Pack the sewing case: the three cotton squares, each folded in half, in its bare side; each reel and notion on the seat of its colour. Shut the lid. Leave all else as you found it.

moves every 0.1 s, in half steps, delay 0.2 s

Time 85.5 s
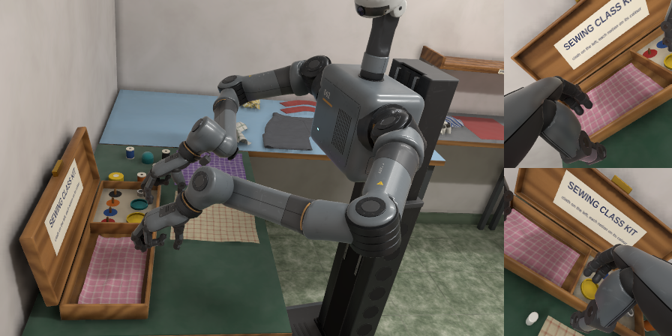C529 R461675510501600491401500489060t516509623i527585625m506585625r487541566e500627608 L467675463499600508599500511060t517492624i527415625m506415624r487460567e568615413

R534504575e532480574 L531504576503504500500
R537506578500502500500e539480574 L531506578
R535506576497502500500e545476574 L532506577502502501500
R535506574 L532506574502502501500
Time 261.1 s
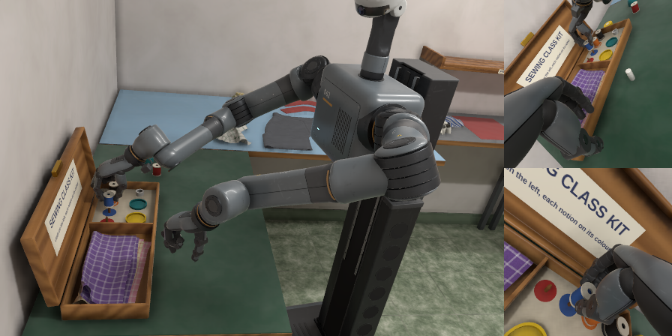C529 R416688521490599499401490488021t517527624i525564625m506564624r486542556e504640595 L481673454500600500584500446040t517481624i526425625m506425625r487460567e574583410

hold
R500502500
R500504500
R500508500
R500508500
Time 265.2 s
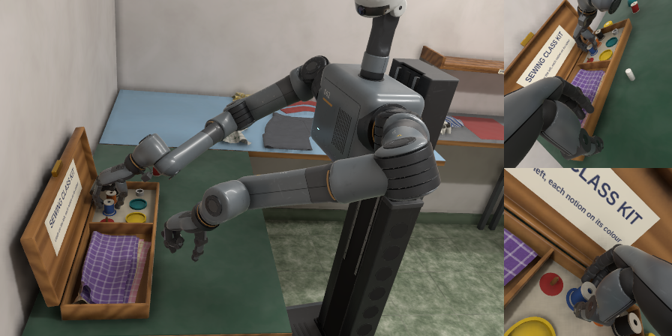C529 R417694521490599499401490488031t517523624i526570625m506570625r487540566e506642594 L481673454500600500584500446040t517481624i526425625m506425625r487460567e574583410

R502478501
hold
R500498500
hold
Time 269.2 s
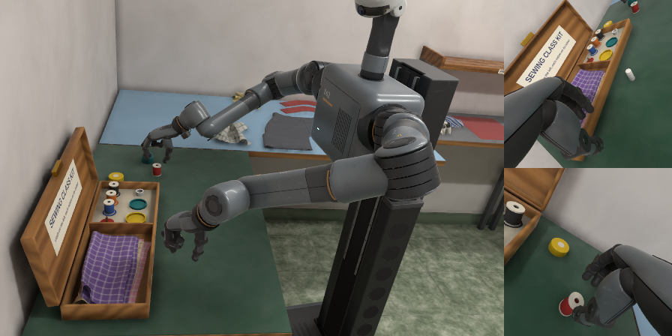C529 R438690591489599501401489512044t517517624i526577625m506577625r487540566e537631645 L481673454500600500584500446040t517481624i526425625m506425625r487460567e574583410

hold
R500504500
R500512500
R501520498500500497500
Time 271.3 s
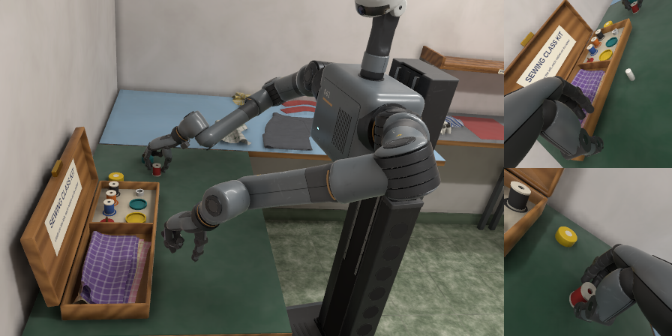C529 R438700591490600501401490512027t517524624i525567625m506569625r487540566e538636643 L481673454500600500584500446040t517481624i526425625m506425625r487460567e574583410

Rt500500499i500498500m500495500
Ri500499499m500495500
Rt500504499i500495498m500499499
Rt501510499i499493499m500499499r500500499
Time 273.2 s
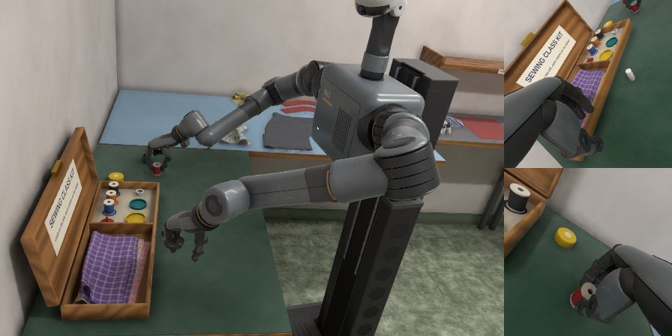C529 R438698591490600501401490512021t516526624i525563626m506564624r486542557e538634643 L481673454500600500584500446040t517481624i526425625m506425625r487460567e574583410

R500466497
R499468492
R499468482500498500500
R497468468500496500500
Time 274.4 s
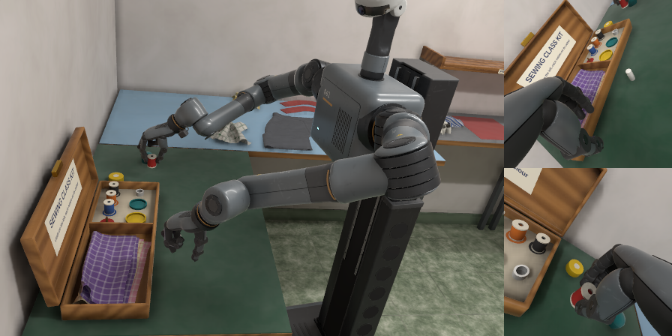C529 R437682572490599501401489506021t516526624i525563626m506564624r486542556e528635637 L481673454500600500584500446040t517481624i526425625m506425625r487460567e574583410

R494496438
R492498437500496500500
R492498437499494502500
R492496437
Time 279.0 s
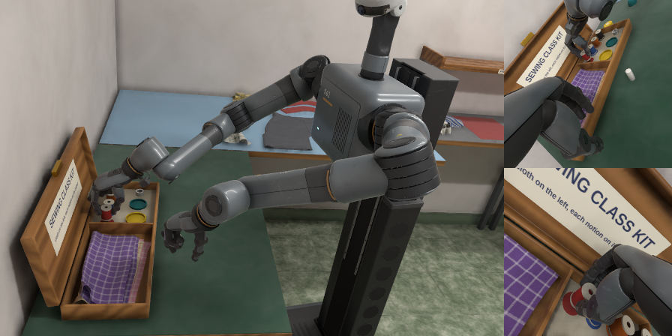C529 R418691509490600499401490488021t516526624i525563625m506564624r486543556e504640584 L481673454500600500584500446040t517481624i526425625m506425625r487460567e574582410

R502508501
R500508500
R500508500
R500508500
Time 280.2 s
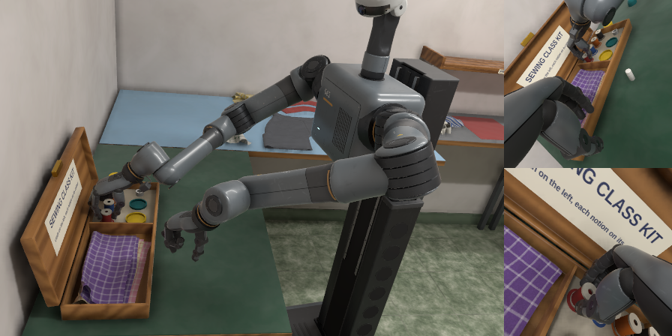C529 R418694509490600499401490488020t517526624i525563625m506564625r486543556e504641583 L481673454500600500584500446040t517481624i526425625m506425625r487460567e574583410

hold
Rt501511498i499493498m500497499
Rt500504499i500497499m500499500
Rt500499500i500501500m500501500
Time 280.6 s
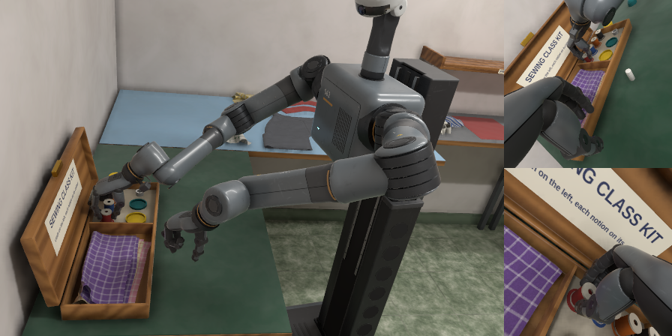C529 R418694509490600499401490488020t517526624i525563625m506564624r486543556e504641583 L481673454500600500584500446040t517481624i526425625m506425625r487460567e574582410

Rt500499500i500501500m500501500
Rt500498500i500502500m500502500
Rt500498500i500502500m500502500
Rt500495500i501506500m500505500r500499501
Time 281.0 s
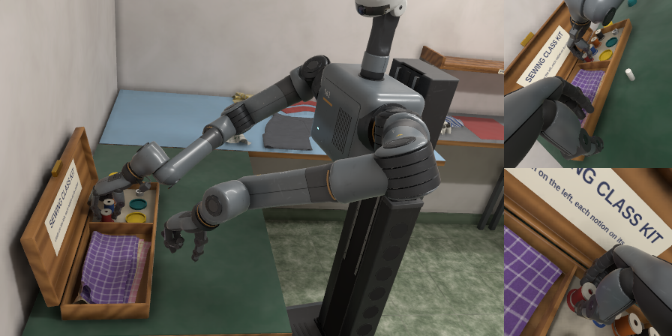C529 R418694509490600499401490488024t517524624i525565625m506565625r486543556e504641583 L481673454500600500584500446040t517481624i526425625m506425625r487460567e574582410

Rt500497500i501506500r500499505
Rt501500500i500504499r500497506
Rt500502500r500498507
Rr500499505
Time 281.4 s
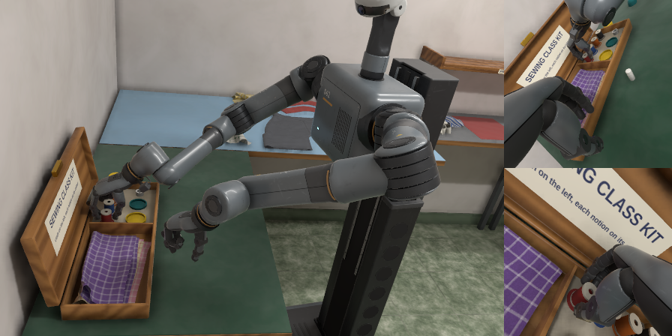C529 R418695509490600499401490488033t516521624i526570625m506570625r487542559e504641583 L481673454500600500584500446040t517481624i526425625m506425625r487460567e574582410

Rr500500504
hold
hold
hold
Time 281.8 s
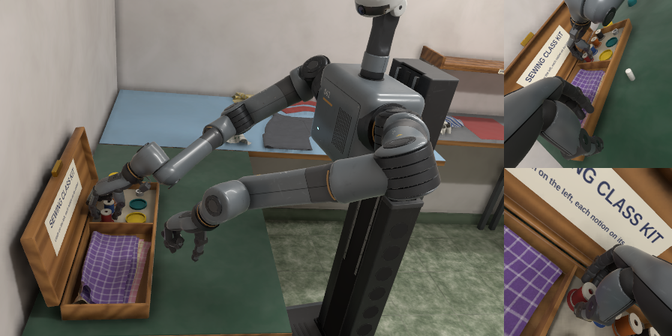C529 R418694509490600499401490488031t517523624i526571624m506570625r487540566e504641583 L481673454500600500584500446040t517481624i526425625m506425625r487460567e574582410

R502494501
R502486501
R502476501
R500470500
R500478500
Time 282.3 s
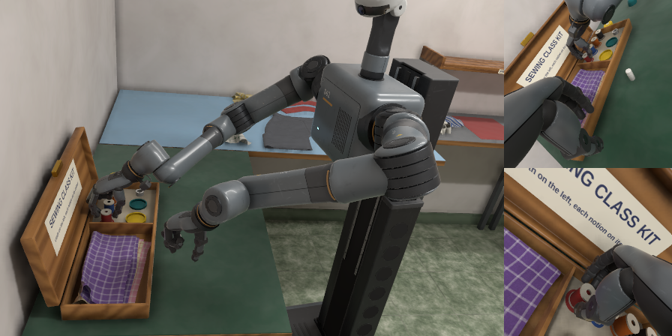C529 R418692509490599499401490488031t517523624i526571624m506570625r487540566e504641584 L481673454500600500584500446040t517481624i526425625m506425625r487460567e574582410

hold
hold
hold
R502492501t500498500i500502500m500503500
R506484502
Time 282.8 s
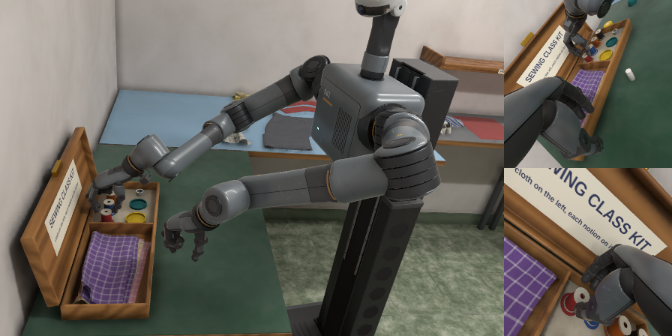C529 R418689509490599499401490488031t517523624i526571624m506570625r487540566e504640584 L481673454500600500584500446040t517481624i526425625m506425625r487460567e574582410

R508478503
R508478509500502500500t500498500i500502500
R508480516t500493500i501507500m500506500
R506486525501502498500t500492500i501508500m500508500
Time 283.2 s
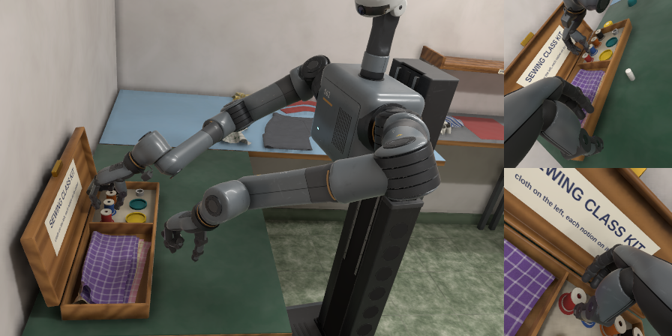C529 R420685510490599499401490488036t516521624i526573625m506573625r487540566e504640587 L481673454500600500584500446040t517481624i526425625m506425625r487460567e574582410

R503488542500502497500
R502490557501504496500
R498490569501504496500e506494552
R496492572501504496500e506490555
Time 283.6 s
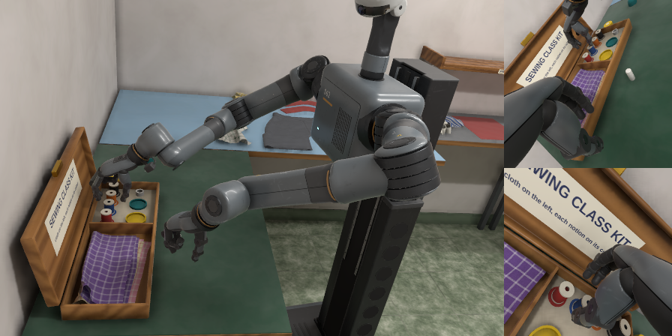C529 R421682518492600499401491490051t516513624i527581624m506581625r487540566e505640594 L481673454500600500584500446040t517481624i526425625m506425625r487460567e574582410

R493492572501504496500
R491496568501504496500t500498500i500501500m500501500
R486498565499504494500t500493500i501506500m500506500
R485502564501504496500
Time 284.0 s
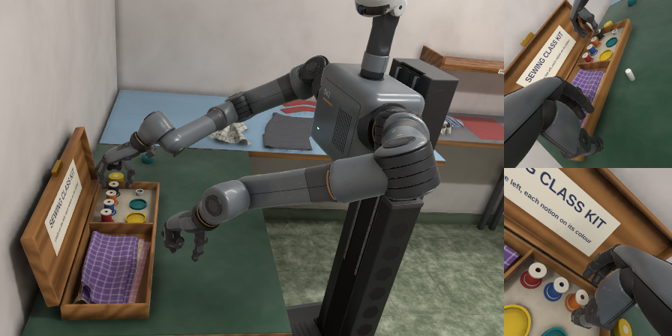C529 R419681534494600500400494493052t516513624i527581624m506581625r487540566e506639605 L481673454500600500584500446040t517481624i526425625m506425625r487460567e574582410

R481502568500506497500
R482506571500506497500
R480506570501506496500
R481506568501506496500
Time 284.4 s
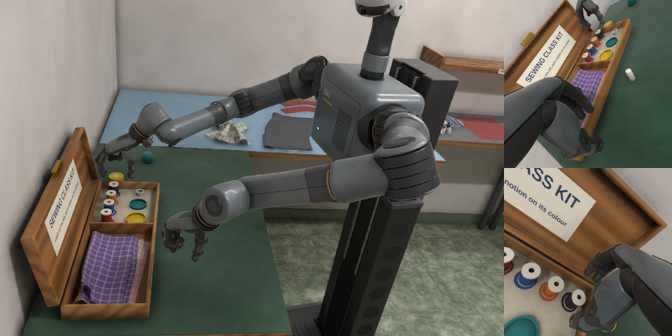C529 R415681548497600499400497497064t516507624i527587624m506587625r487540566e508638612 L481673454500600500584500446040t517481624i526425625m506425625r487460567e574582410

R482508564500504497500e505486526
R483510560501504498500
R486508549501504498500
R490510540501504498500
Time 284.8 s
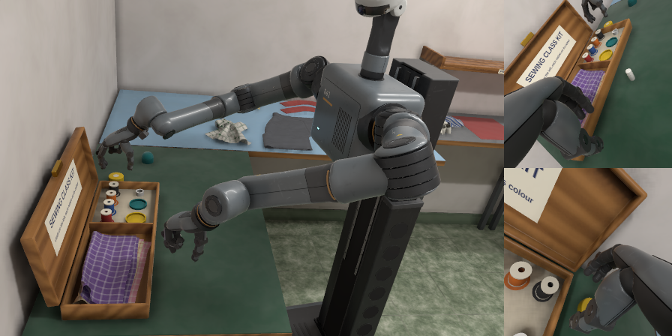C529 R411683562500600500400500500064t516506624i527587624m506587625r487540566e509635617 L481673454500600500584500446040t517481624i526425625m506425625r487460567e574582410

R490512533500504500500
R492516524500504500500
R493522522500504500500
R494526518
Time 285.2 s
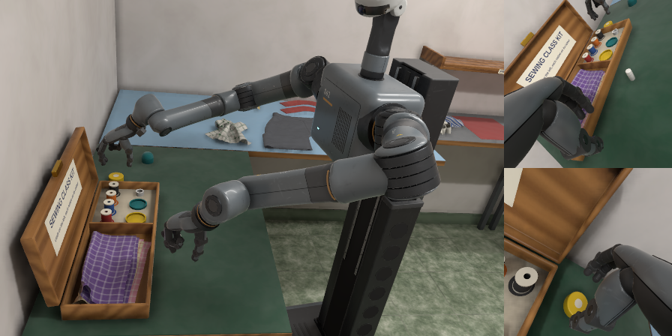C529 R409686569501600500400501503064t516506624i527587624m506587625r487540566e510635618 L481673454500600500584500446040t517481624i526425625m506425625r487460567e574582410

R492526517500502500500
R493524512
R496518509500502500500
R498512506
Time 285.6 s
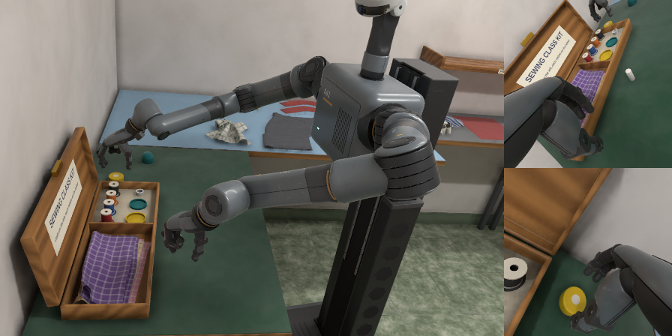C529 R408691573501600500400501505064t516506624i527587624m506587625r487540566e511636617 L481673454500600500584500446040t517481624i526425625m506425625r487460567e574582410

hold
hold
hold
R501506498
R500512497500500503500
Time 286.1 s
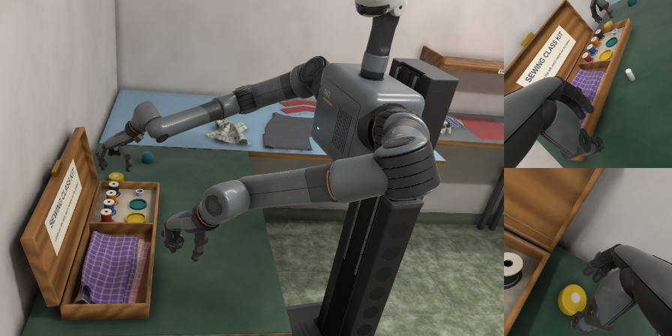C529 R407693574501600500400501506064t516506624i527587624m506587625r487540566e511637617 L481673454500600500584500446040t517481624i526425625m506425625r487460567e574582410

R500518497
R500522500
R502522501
R501520498
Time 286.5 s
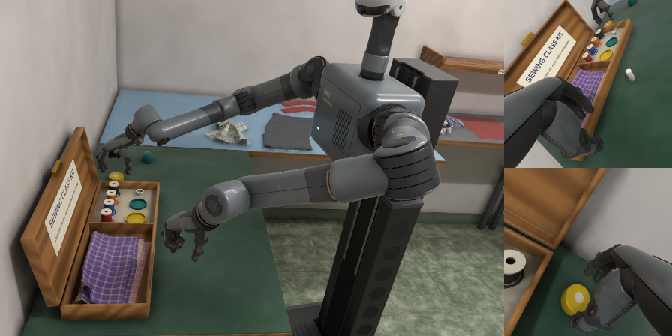C529 R407697573500600500400500506064t516506624i527587624m506587625r487540566e511638616 L481673454500600500584500446040t517481624i526425625m506425625r487460567e574582410

R500520500
R500518500
R500514500
R502510501
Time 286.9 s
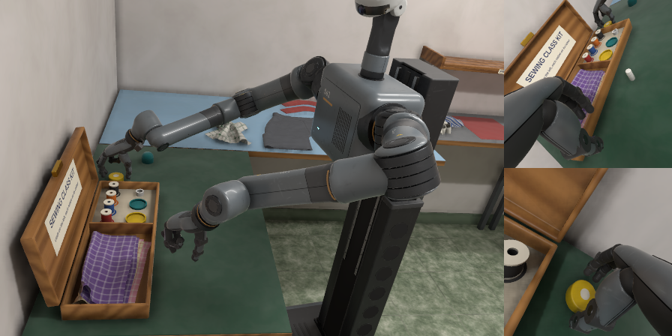C529 R407701573500600500400500505064t516506624i527587624m506587625r487540566e511640614 L481673454500600500584500446040t517481624i526425625m506425625r487460567e574582410

hold
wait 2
Rt501503500i499494500m500495500
hold
Rt500503500m500495500
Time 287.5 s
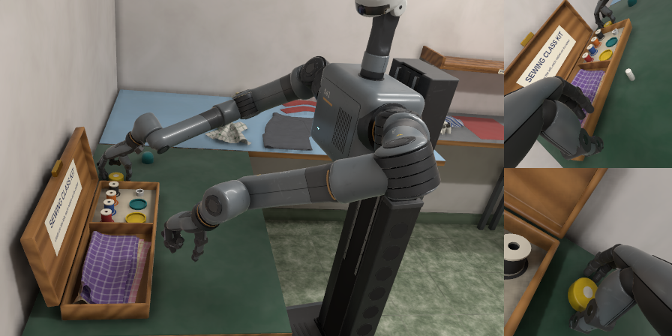C529 R407702573500600500400500506064t516506624i527587624m506587625r487540566e512640614 L481673454500600500584500446040t517481624i526425625m506425625r487460567e574582410

Rt500503500i500495500m500495500
Rt500503500i500495500m500495500
Rt500503500i500495500m500495500
Rt500504500i500495500m500495500
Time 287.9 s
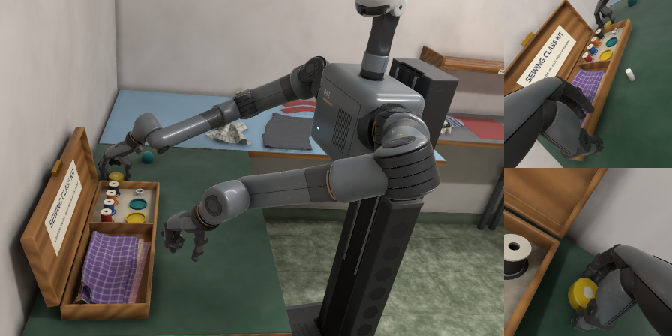C529 R407702573500600500400500506053t517510624i526579625m506580625r487540566e512640614 L481673454500600500584500446040t517481624i526425625m506425625r487460567e574582410

Ri500495500m500495500
Rt500504500i500495500m500495500
Rt500499500i500501500m500495500
Rt500503500i500499500m500499500
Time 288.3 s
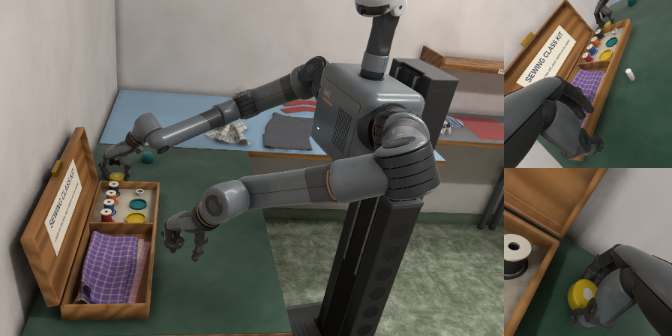C529 R407702573500600500400500506044t517513624i526574625m506574625r487540566e512640614 L481673454500600500584500446040t517481624i526425625m506425625r487460567e574582410

Rt500509499i500497500m500498499r500500499
Rt501515498i500494499m500496498r500500497
Rt501515498i500494499m500494498
Rt501515498i499492499m500491498r500500497
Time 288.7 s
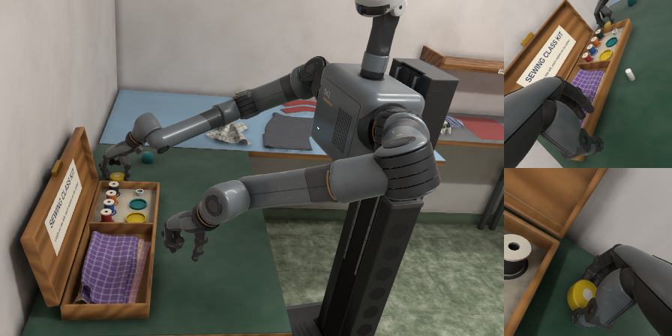C529 R407702573500600500400500506042t517514624i526573625m506573625r487540565e512640614 L481673454500600500584500446040t517481624i526425625m506425625r487460567e574582410

Rr500500497
hold
R500500500i499492498m500492498r500500497
hold
Rr500501497
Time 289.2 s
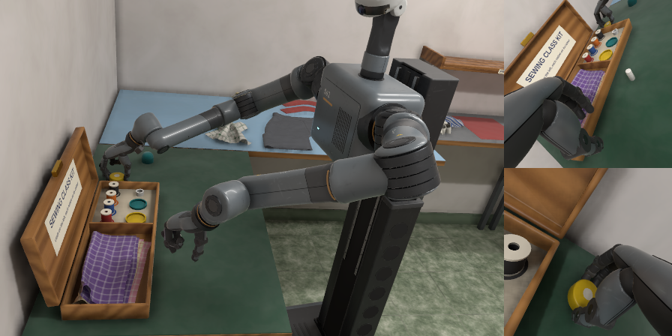C529 R407702573500600500400500506041t517515624i526572625m506573625r487541560e512640614 L481673454500600500584500446040t517481624i526425625m506425625r487460567e574582410

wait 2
R500494500r500501498
R500486500
R500476500
R500470500
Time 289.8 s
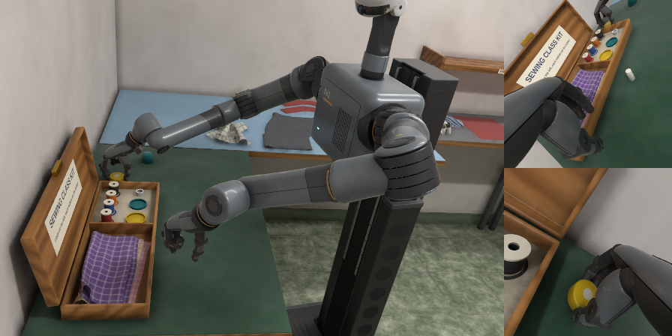C529 R407701573500600500400500506041t516515624i526572625m506573625r487542557e511640614 L481673454500600500584500446040t517481624i526425625m506425625r487460567e574582410

R499466502
R502466501e495484514
R505466496500502500500
R510468493500504500500
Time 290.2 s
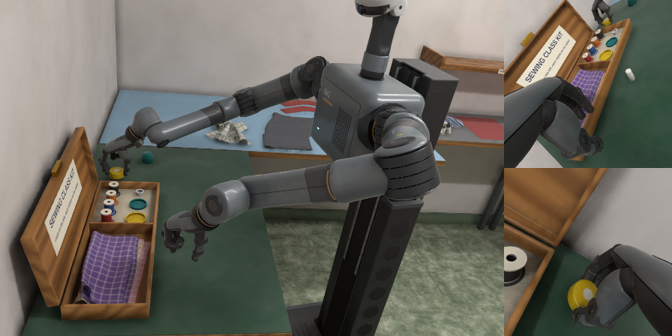C529 R407695574500600500400500506041t516515624i526572625m506573625r486542556e511637617 L481673454500600500584500446040t517481624i526425625m506425625r487460567e574582410

R518468486498506499500
R524470481500508500500
R527474478500510500500
R528480473501510498500
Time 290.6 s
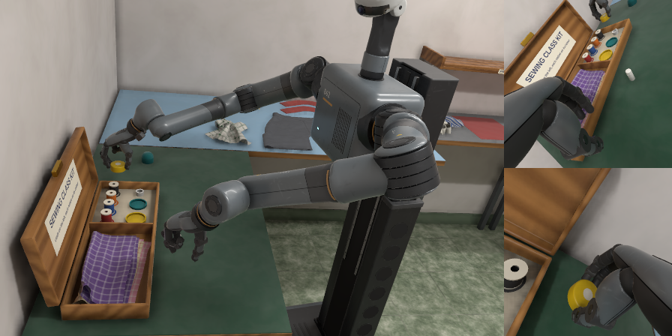C529 R410688571500600500400500509041t516515624i526572625m506573625r486542556e512636619 L481673454500600500584500446040t517481624i526425625m506425625r487460567e574582410

R527486468501510498500
R529490462500512500500
R530494453500514500500
R532494447500514500500
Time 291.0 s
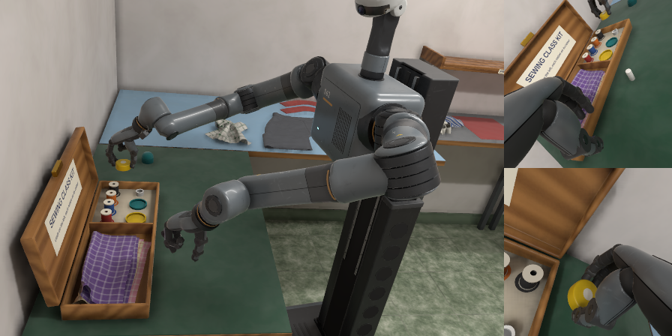C529 R416684565500600500401500517041t516515624i526572625m506573625r486542556e512638618 L481673454500600500584500446040t517481624i526425625m506425625r487460567e574582410

R533494442500514500500e492510471
R534496438500514500500e490510467
R532496437500516500500
R528496439500516500500t502515498r500501500
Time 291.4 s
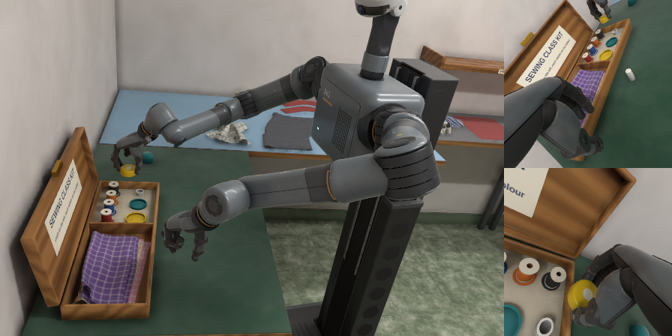C529 R423683554499600500404499528041t516515624i526572625m506573625r486542556e511641612 L481673454500600500584500446040t517481624i526425625m506425625r487460567e574582410

R525498444501512498500
R522500447501512498500
R517500450500512500500
R515502454500510500500
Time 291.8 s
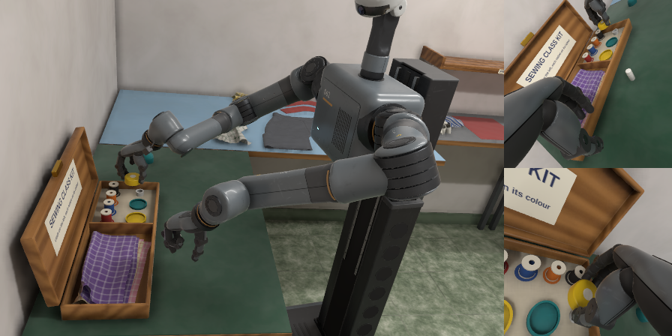C529 R429682541500600500407500538041t517515624i526572625m506572625r486543556e509644602 L481673454500600500584500446040t517481624i526425625m506425625r487460567e574583410

R513502452500510500500
R515506454500510500500
R515506454500510500500e493498460
R514506455500510500500
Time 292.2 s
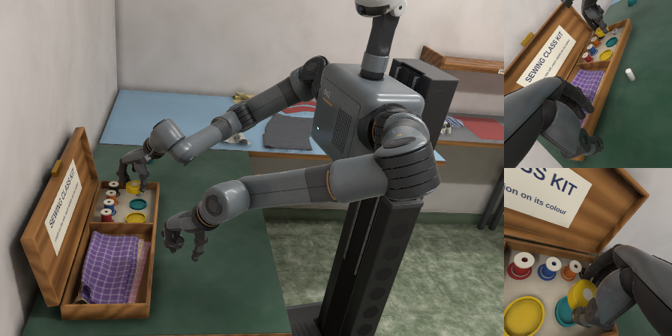C529 R433683530500600500411500545041t517515624i526572625m506572625r486543556e508645592 L481673454500600500584500446040t517481624i526425625m506425625r487460567e574583410

R513506460500508500500
R510508463500508500500
R508506469500506500500
R508504473499506502500
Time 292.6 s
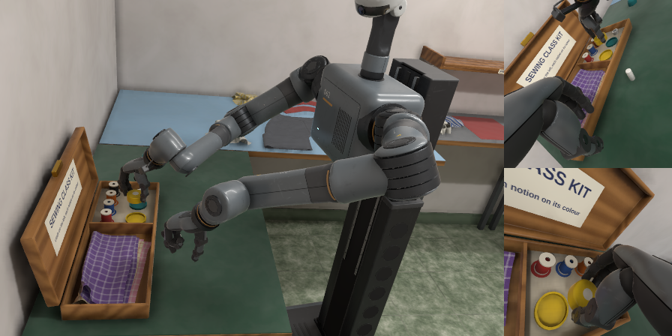C529 R436685521500600500414500551041t517515624i526572625m506572625r486543556e507645583 L481673454500600500584500446040t517481624i526425625m506425625r487460567e574583410

R507504480
R504502488498502499500
hold
R501500498500500500500
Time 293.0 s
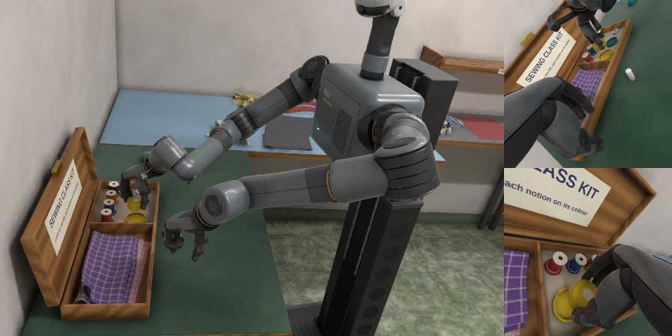C529 R437686516499600500416499555041t517515624i526572625m506572625r486543556e507645579 L481673454500600500584500446040t517481624i526425625m506425625r487460567e574583410

hold
hold
R499502502
R499506502
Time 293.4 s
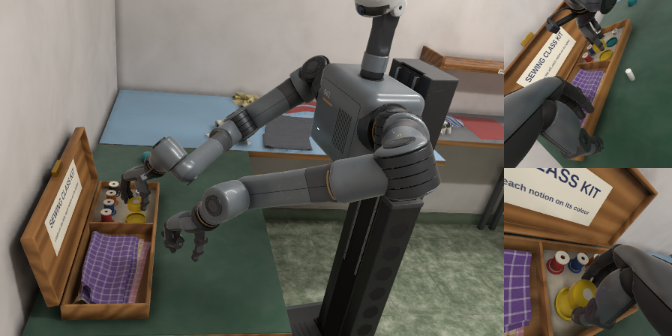C529 R437686515500600500416500555041t517515624i526572625m506572625r486543556e507645578 L481673454500600500584500446040t517481624i526425625m506425625r487460567e574583410

R500512503
R502516501
R500520500
R500520500
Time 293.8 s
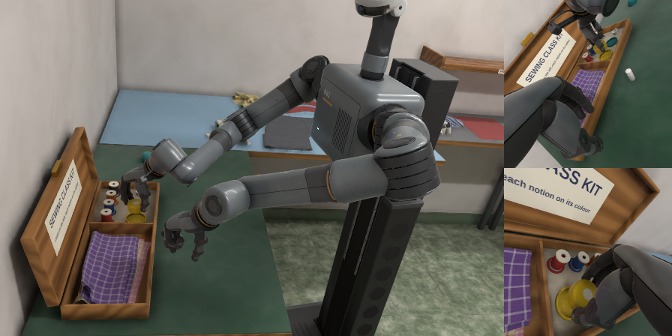C529 R437688516500600500416500555041t517515624i526572625m506572625r486543556e508645579 L481673454500600500584500446040t517481624i526425625m506425625r487460567e574583410

R499520502
R499518502
R502514501
R502508501
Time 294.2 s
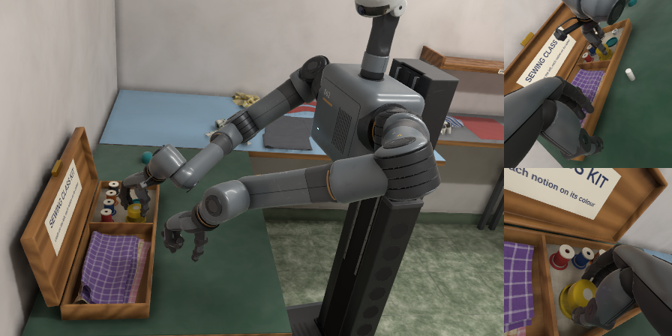C529 R437693516500600500416500555041t517515624i526572625m506572625r486543556e509646578 L481673454500600500584500446040t517481624i526425625m506425625r487460567e574583410

R500504500
hold
hold
hold
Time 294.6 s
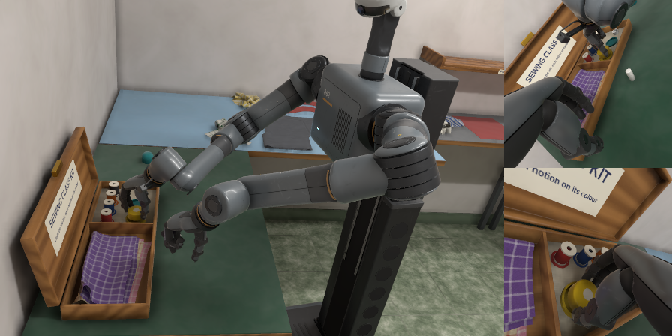C529 R437694516500600500416500555041t517515624i526572625m506572625r486543556e509647578 L481673454500600500584500446040t517481624i526425625m506425625r487460567e574583410

R500500500
R500504500
R500506500
R502506501
R502506501
R500506500
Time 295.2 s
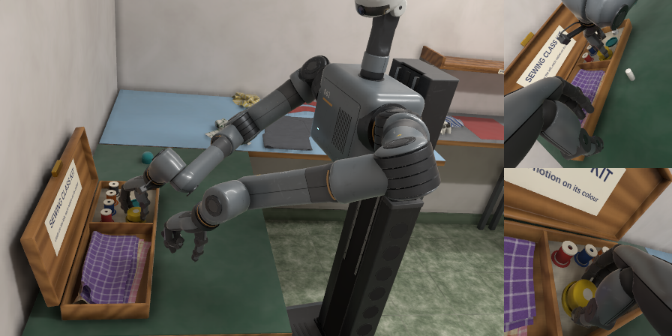C529 R437695516500600500416500555041t517515624i526572625m506572625r486543556e509647578 L481673454500600500584500446040t517481624i526425625m506425625r487460567e574583410

R500506500
R500506500
R500506500
R500506500
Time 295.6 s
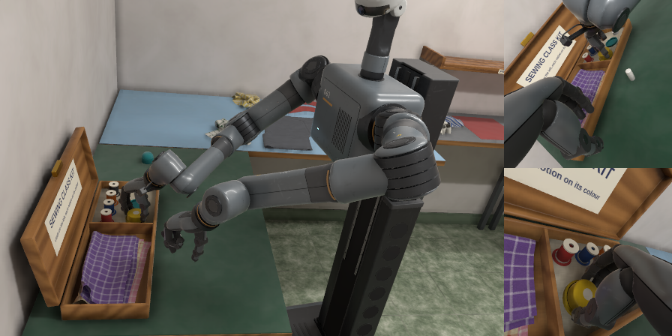C529 R437696516500600500416500555041t517515624i526572625m506572625r486543556e509647578 L481673454500600500584500446040t517481624i526425625m506425625r487460567e574583410

R500508500
R500510500
R500500500
hold
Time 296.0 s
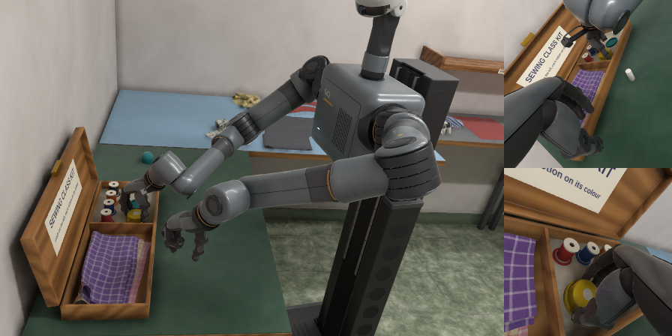C529 R437697516499600500416499555041t517514624i526572624m506572624r486543556e510647577 L481673454500600500584500446040t517481624i526425625m506425625r487460567e574583410

hold
hold
hold
hold
Rt500508499i500496499m500496499
